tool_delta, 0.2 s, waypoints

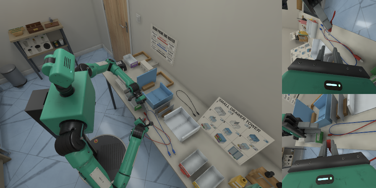R 6 1050 589, 20 58 79, 63 54 -55, 13. L 25 1037 677, 47 58 -67, -42 81 40, 28. Base. Camera 1190, -1 77 63, 100 2 0

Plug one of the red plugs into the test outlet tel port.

R517519473486502484487 L482499472500500500500
